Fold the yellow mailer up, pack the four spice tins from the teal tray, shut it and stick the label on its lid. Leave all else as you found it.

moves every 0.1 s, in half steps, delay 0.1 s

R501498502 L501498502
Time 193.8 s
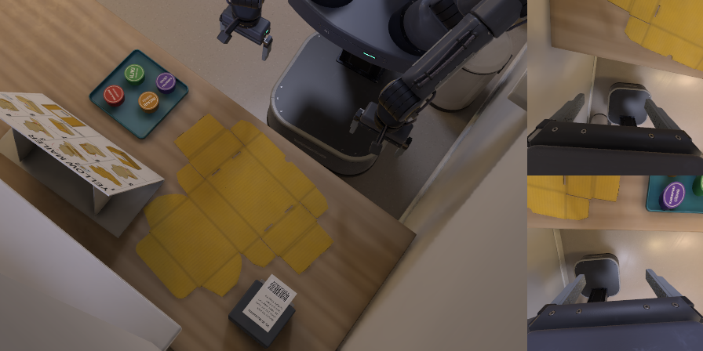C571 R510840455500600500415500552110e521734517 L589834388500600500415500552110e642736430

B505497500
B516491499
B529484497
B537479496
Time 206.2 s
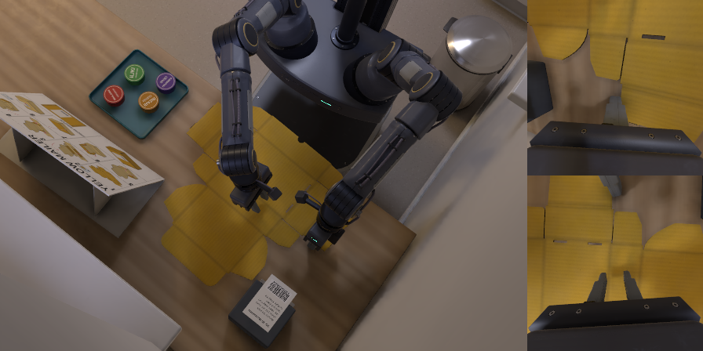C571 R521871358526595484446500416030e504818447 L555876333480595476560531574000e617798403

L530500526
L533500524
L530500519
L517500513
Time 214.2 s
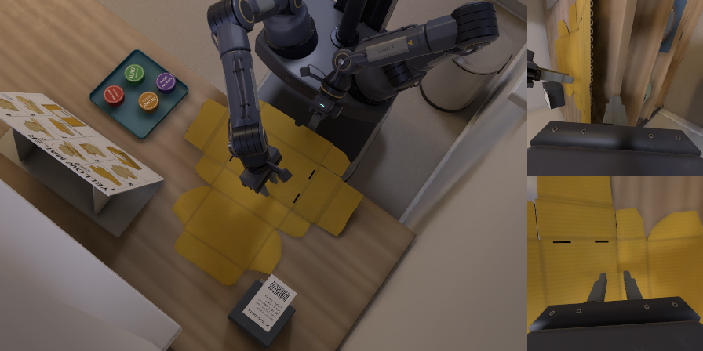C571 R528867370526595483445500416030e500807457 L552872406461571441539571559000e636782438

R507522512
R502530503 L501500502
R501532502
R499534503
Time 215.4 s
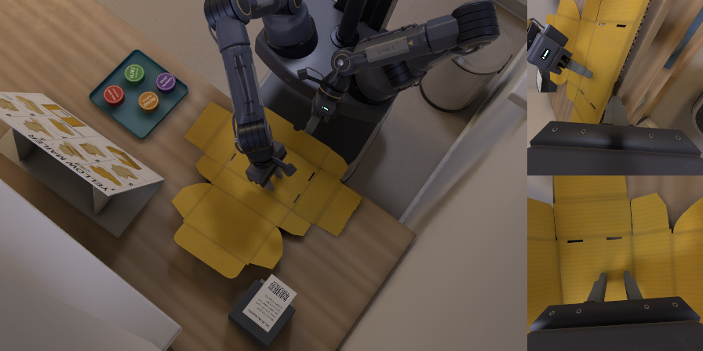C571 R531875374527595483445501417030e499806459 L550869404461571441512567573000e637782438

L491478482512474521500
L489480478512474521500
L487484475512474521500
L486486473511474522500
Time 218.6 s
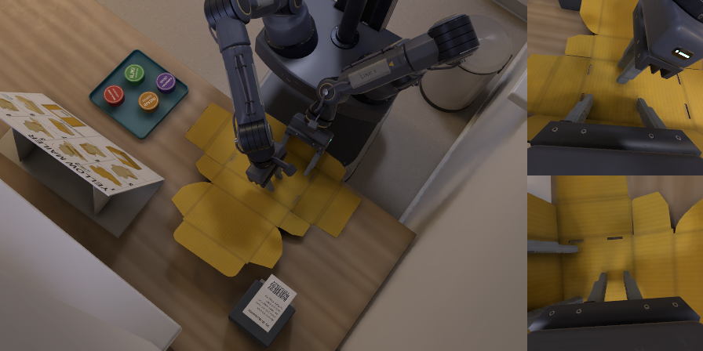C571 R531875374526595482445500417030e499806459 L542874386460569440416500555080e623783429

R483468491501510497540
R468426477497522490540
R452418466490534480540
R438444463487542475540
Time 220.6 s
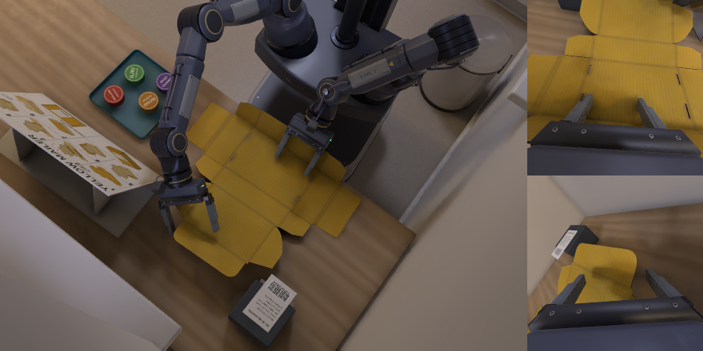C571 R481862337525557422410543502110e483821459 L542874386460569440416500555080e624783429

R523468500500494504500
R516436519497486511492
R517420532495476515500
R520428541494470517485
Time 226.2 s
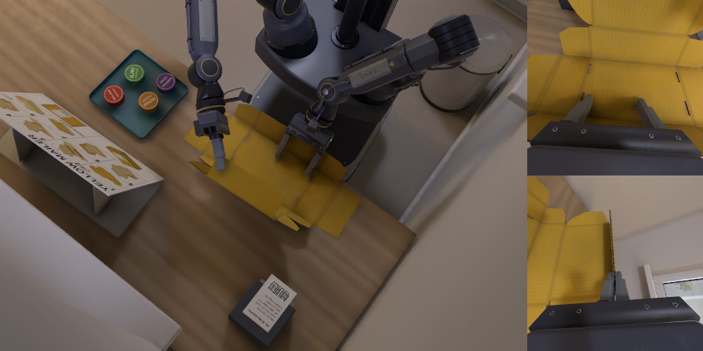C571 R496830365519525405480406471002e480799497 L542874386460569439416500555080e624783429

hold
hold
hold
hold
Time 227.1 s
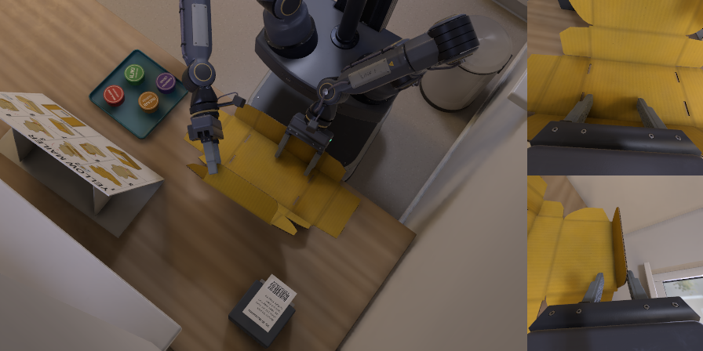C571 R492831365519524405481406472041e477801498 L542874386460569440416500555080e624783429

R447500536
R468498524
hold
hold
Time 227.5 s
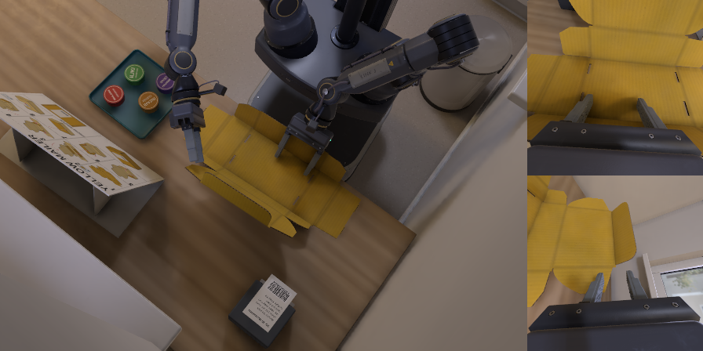C571 R481832373519524405480406472040e474803505 L542874386460569440416500555080e624783429

R502500499
R500502500502502499460
R496508505510506497500
R490516511519510493500
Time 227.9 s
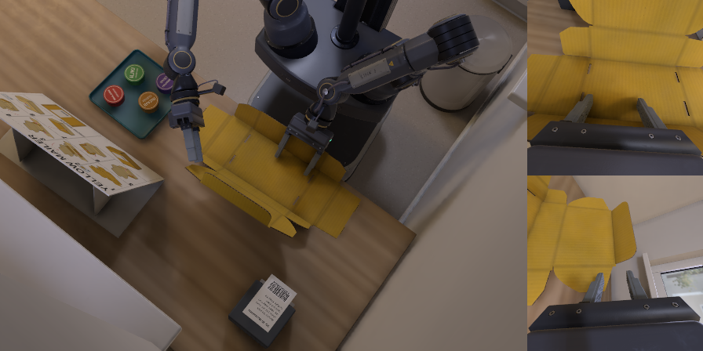C571 R481832373518525405480406472040e474802505 L542874386460569440416500555080e624783429

R486518515524512493500
R484520516527512491500
R480528521535516488500
R474536530543522486500
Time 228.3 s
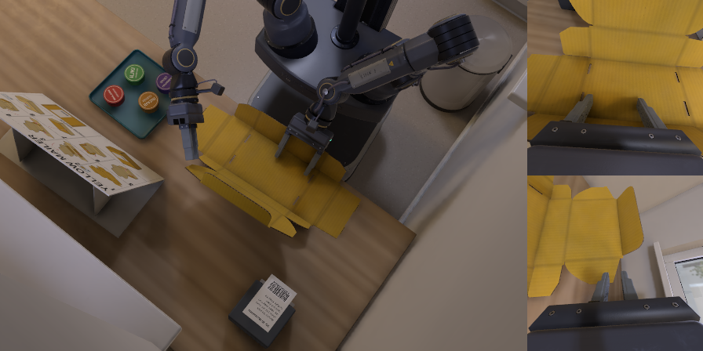C571 R478836375513539409472413459014e484794503 L542874386460569440416500555080e624783429

R471536534546526484500
R468538536550528482500
R469542535550526482500
R475548532546524484500
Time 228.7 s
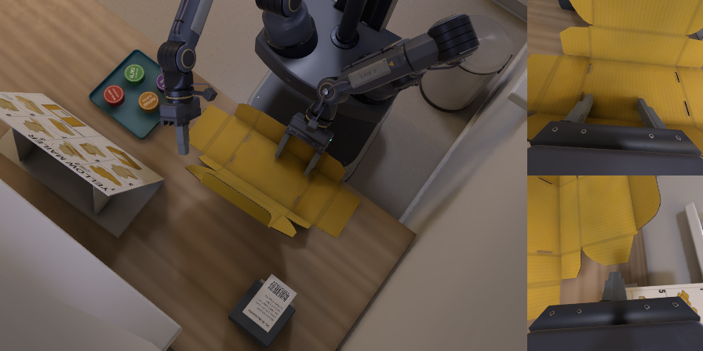C571 R472844382505567426453436439000e495788498 L542874386460569440416500555080e624783429

R487566522538520486500
R504586507527514491500
R533590485516508495500
R553570473
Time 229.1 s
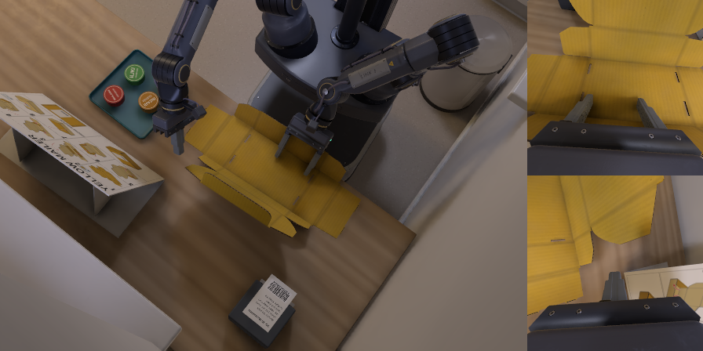C571 R469858387503585447438460432000e495790489 L542874386460569440416500555080e624783429

R556536497507496500500
R548506529515494498500
R548486541521494497500
R558486538525492495500
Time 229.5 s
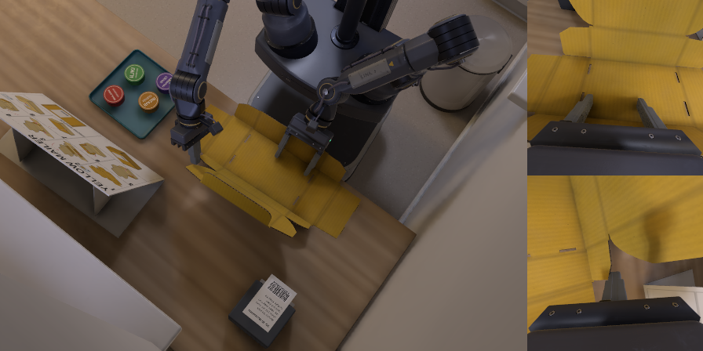C571 R479867386504588453438466429000e498790485 L542874386460569440416500555080e624783429

R566486521521494497500
R567486506518496499500e530492484
R567494495513496499500e528498476
R565502484510496497500e521504473
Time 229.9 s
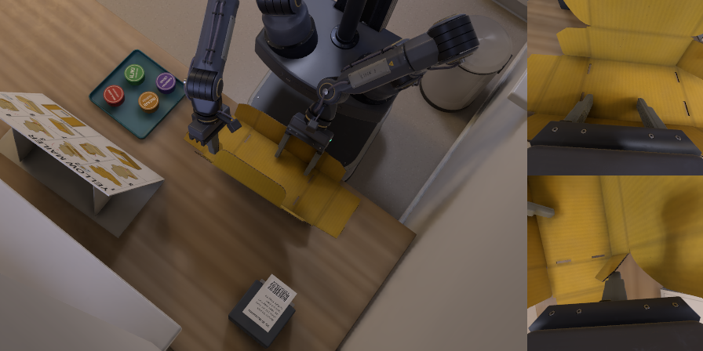C571 R492864392508594468440479423000e503788484 L542874386460569440416500555080e624783429

R560512476
R554520470
R546522461
R537520457
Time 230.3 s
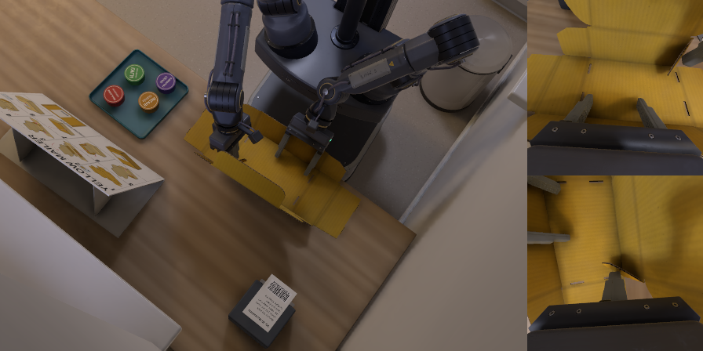C571 R505867387510596472441483421000e508789478 L542874386460569440416500555080e624783429

R522512470
R508496493
R494454517499502498500
R492420537501506497500
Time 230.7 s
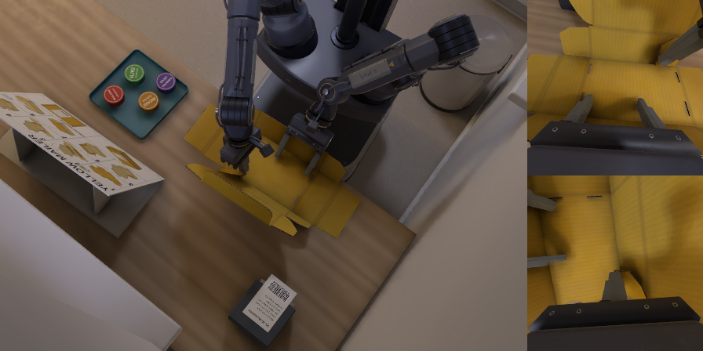C571 R510869381510596473442483421000e509792472 L542874386460569440416500555080e624783429

R495430569505522492500
R502462597511538487500
R506484611512548486500
R507492613514550485500
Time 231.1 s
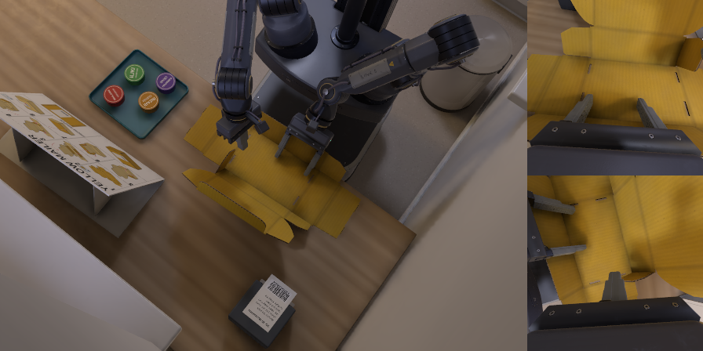C571 R509856395511596474429490431000e510785487 L542874386460569440416500555080e624783429

R508494614513550483500
R508498614513550483500
R506514604514546485500
R506538587512540486500
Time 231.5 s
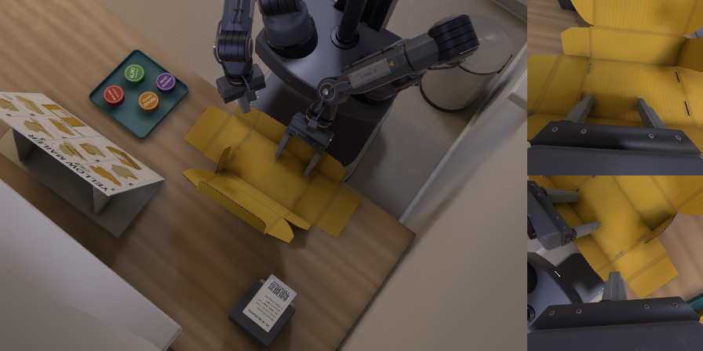C571 R511854420514597478408504462000e510781508 L542874386460569440416500555080e624783429

R505572551507524491500
R498590513
R485556479501500497500
R474508457500500496500
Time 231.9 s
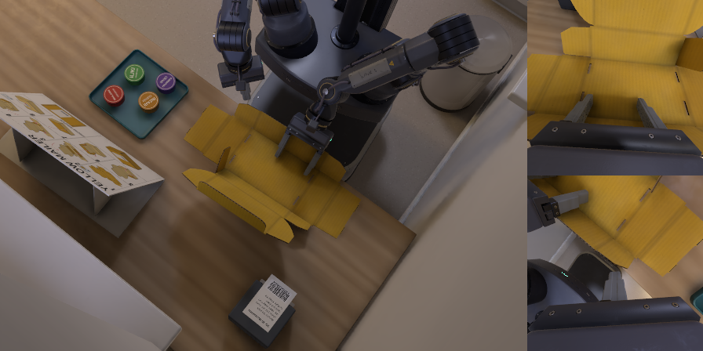C571 R512865431516597480403512481000e509781515 L542874387460569440416500555080e624783429

R476480444496500493500
R485476439493500492500
R497480437492500491500
R511486437492500491500
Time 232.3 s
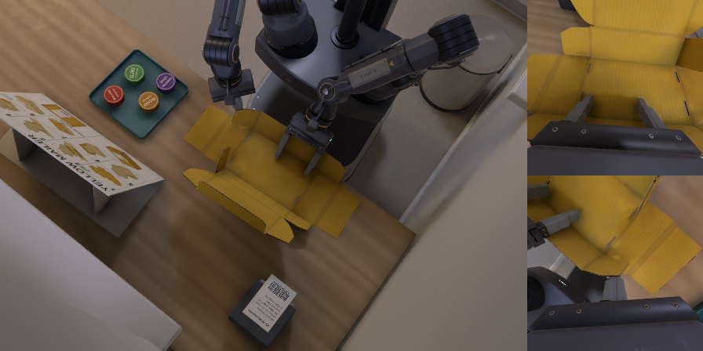C571 R507867420521595478403517480000e508782505 L542874386460569440416500555080e624783429

R527492440495500491500
R538498442496500493500e510504454
R547502453
R556506464
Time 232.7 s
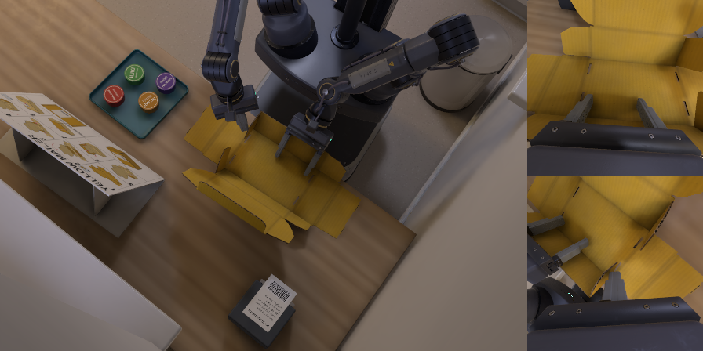C571 R512865407527593474405522479000e508783494 L542874386460569440416500555080e624783429

R559510478498500501500
R559514490
R538508498
R511496503
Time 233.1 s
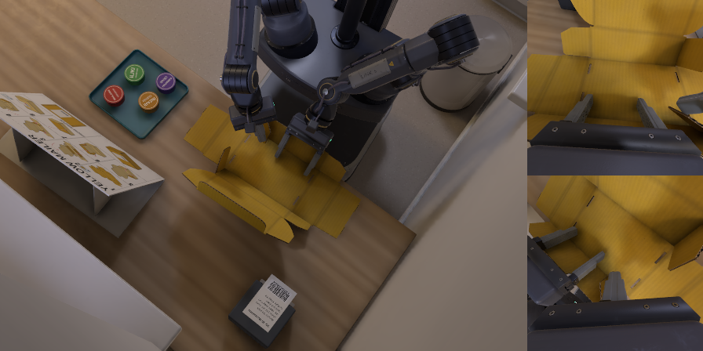C571 R524867402527593474405522479000e512784490 L542874386460569440416500555080e624783429

R485458514500502500500
R463424524503508501500
R440426529512522504500
R421452528520538509500
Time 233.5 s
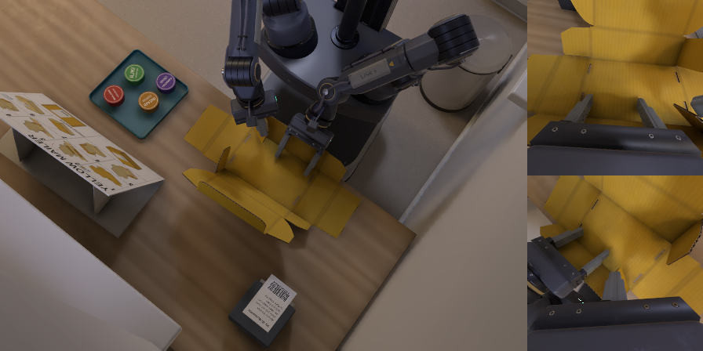C571 R523862403526593473404522481000e512782495 L542874386460569440416500555080e624783429

R412474525522546510500
R413486522523548512500
R413490522524548513500
R416492523523546512500
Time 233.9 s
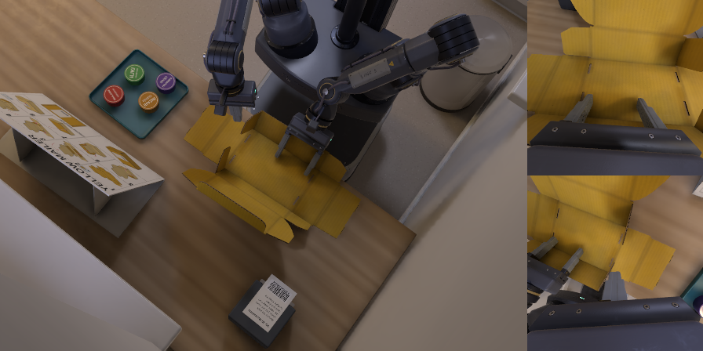C571 R504852410512598482402515516000e512782496 L542874386460569440416500555080e624783429

R412502525522546510500
R410516528522544510500
R424546532516530507500
R441574531508514505500
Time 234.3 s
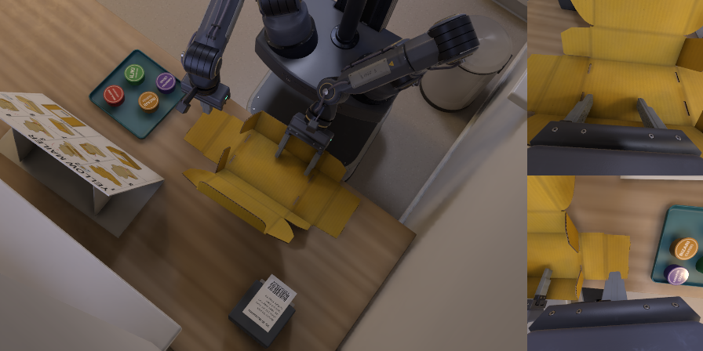C571 R484852416501600498414502550000e512784489 L542874386460569440416500555080e624783429

R461594524e492508484
R479596515
R492562507
hold
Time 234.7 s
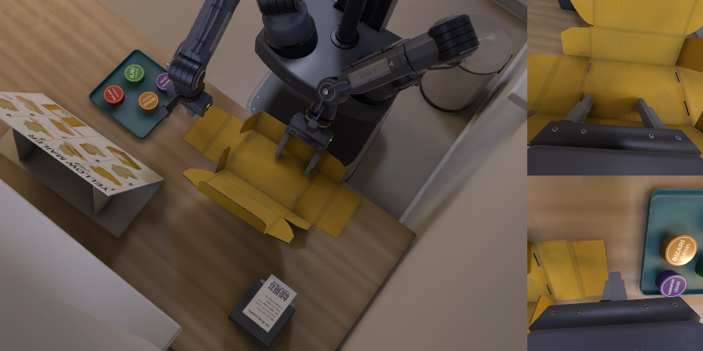C571 R475871421499600501417498556000e509786485 L542874386460569440416500555080e624783429

hold
hold
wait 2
R502500499
R501500497
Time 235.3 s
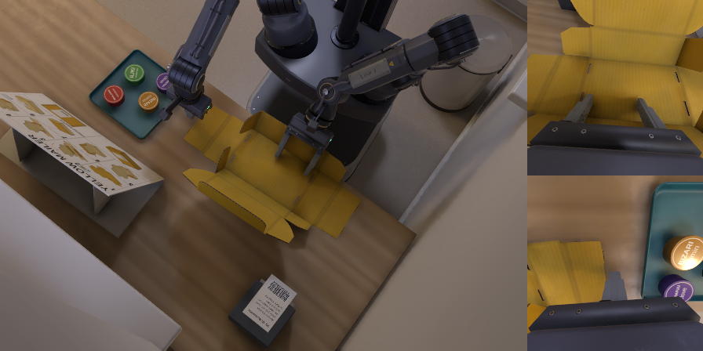C571 R474873421499600501417498556000e509786485 L542874386460569440416500555080e624783429

hold
hold
hold
R504512500
R507522496
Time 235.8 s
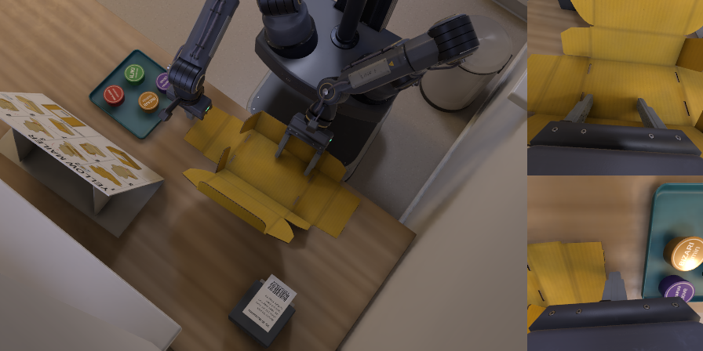C571 R474873420499600501417498556000e509786484 L542874386460569440416500555080e624783429

R512518493
R514506492
R510498494
hold
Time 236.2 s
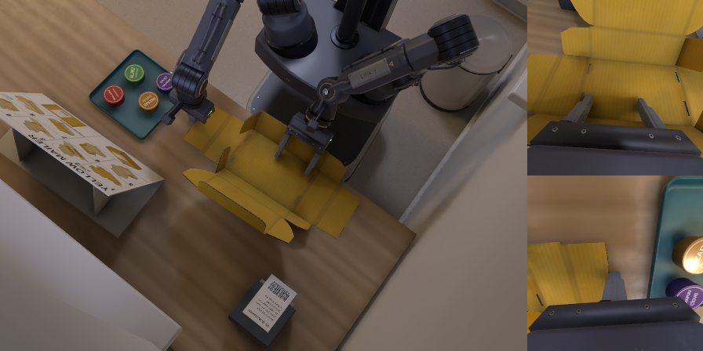C571 R476877419499600501417498556000e509787483 L542874386460569440416500555080e624783429

R505494497
R505488497
R507482496
R509476495
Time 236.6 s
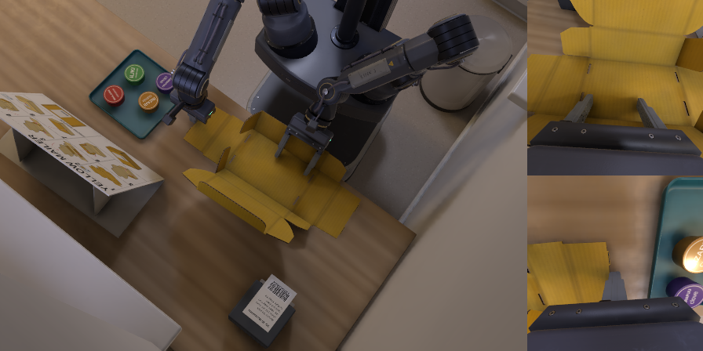C571 R476876419498600501417498556000e510787483 L541874386460569440416500555080e624783429

R512468493
R517460490
R524460486
R531466481
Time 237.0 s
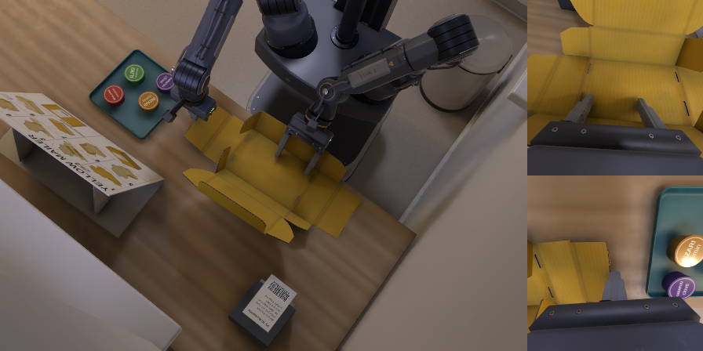C571 R477869418498600502417497556000e510786484 L541874386460569440416500555080e624783429

R535474477
R540482474499500498500
R544492472
R540500474
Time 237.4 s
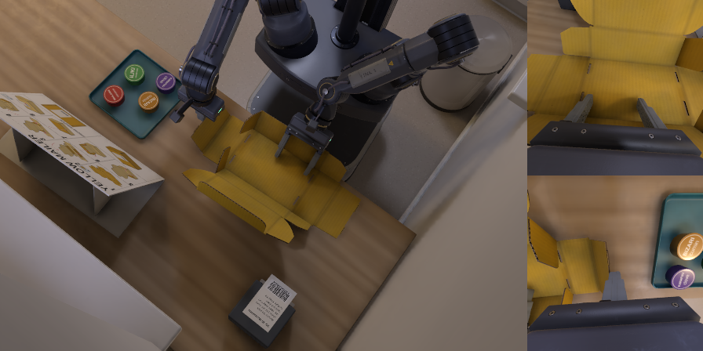C571 R483863414498600502417497556000e513785484 L542874387460569440416500555080e624783429

R526502485
hold
hold
hold
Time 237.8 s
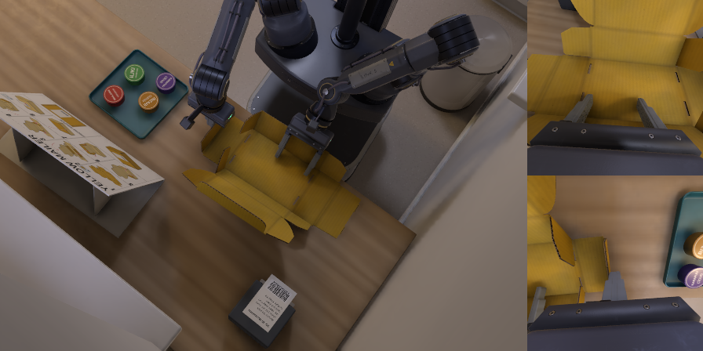C571 R489863411498600501417498556000e514785482 L542874386460569440416500555080e624783429

R503504498492500486500
R502508496483500475500
R500510496480500470500
R501512495481500472500
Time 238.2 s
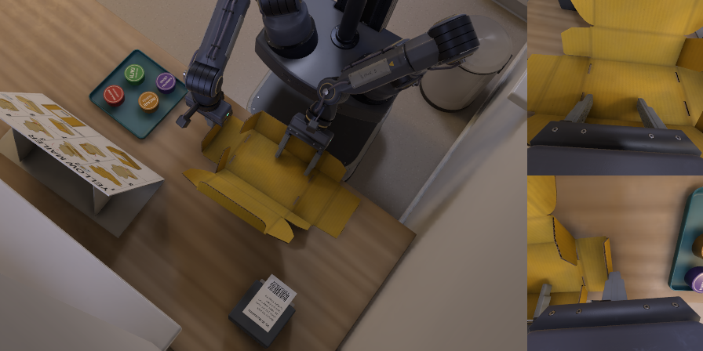C571 R489864411508600495417509556000e511785484 L542874386460569440416500555080e624783429

R502524496486500480500
R499538498492500491500
R496548500
R494548501
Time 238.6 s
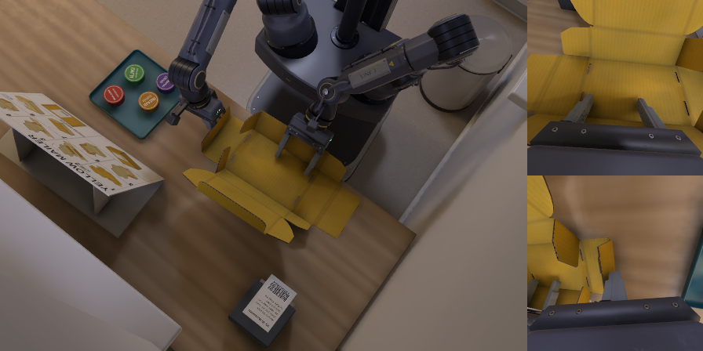C571 R489869410523596485420527554000e506787486 L542874386460569440416500555080e624783429

R502532499
R505508497
R507492496
R505484497
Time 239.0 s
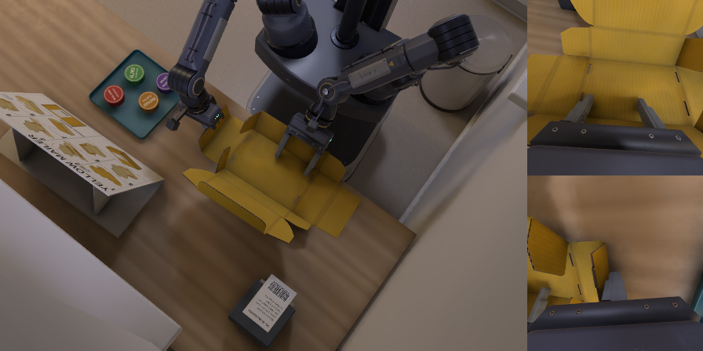C571 R488876410523596485420528554000e505788484 L542874386460569440416500555080e624783429

R507474496497502502500
R510466494493502504500
R514464492491502505500
R517464490491502505500
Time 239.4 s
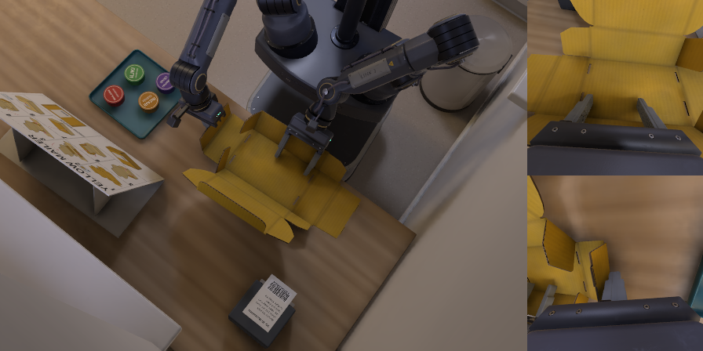C571 R489872409522596483420528554000e506786486 L542874386460569440416500555080e624783429

R519470489491504505500
R521478488490504506500
R521486485489504509500
R522490482490502511500
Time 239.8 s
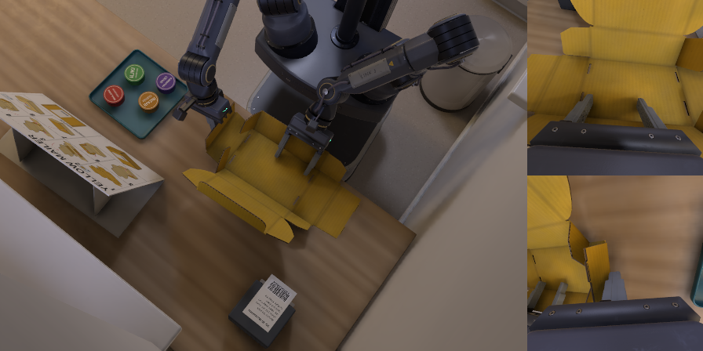C571 R492865407516596476420527554000e509784491 L542874386460569440416500555080e624783429

R525496480496502512500
R528502476498502515500
R531506474499502517500
R533508473500502516500
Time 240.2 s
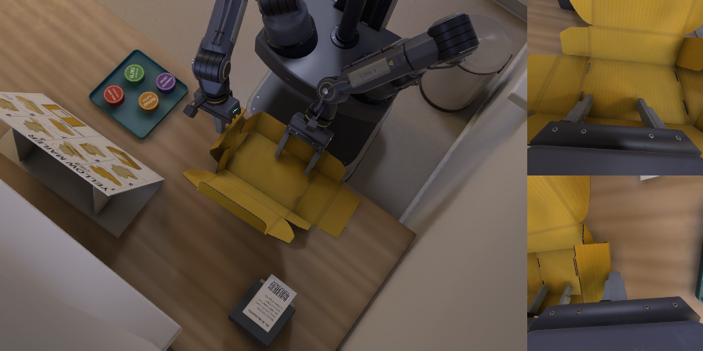C571 R495862404506596471419522555000e512783493 L542874387460569440416500555080e623783429

R535512472499500514500
R533516473498500513500
R521522480
hold
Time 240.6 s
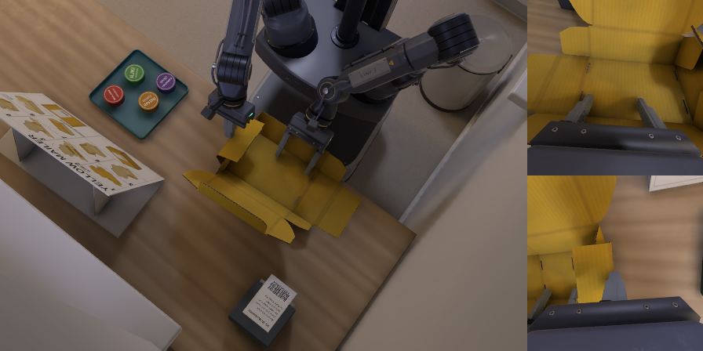C571 R501859400496595470418514555000e517782491 L542874387460569440416500555080e623783429

hold
hold
R472506515509500499500
R449478531512498497540
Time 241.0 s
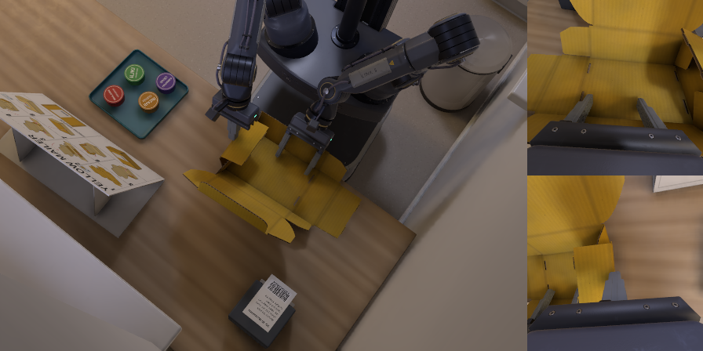C571 R503859399495595469418514555000e518782491 L542874387460569440416500555080e623783429

R461436524512498500540
R489408504512500504540e513498490
R533432473509500504540
R570476449507500503540
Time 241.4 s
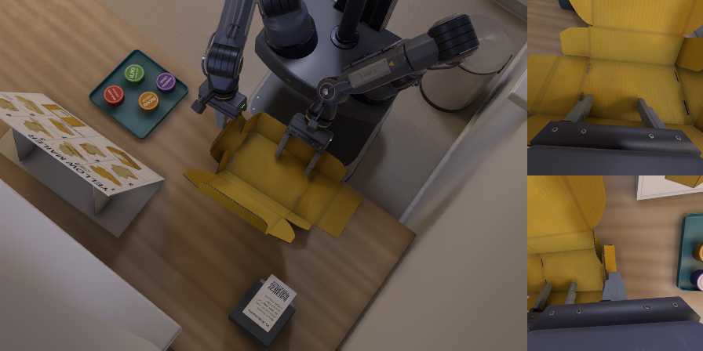C571 R495847403496598478417509555001e516782492 L542874386460569440416500555080e624783429

R580512443507500503540
R575538446507500503528
R555568460509500504500
R533592478509500504500
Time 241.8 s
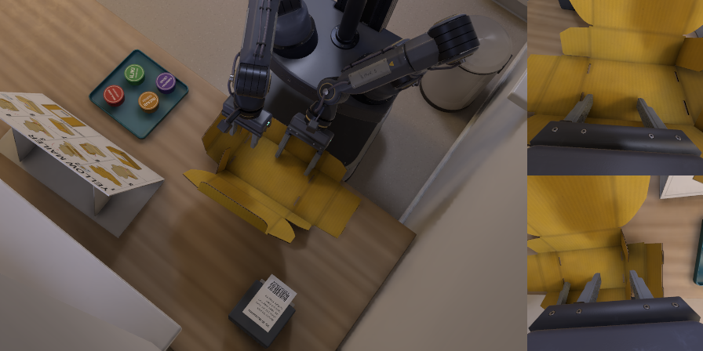C571 R511848392494598483417504555058e524785479 L542874386460569440416500555080e624783429

R515606491507500503500
R503602498
R501572502
R501546502
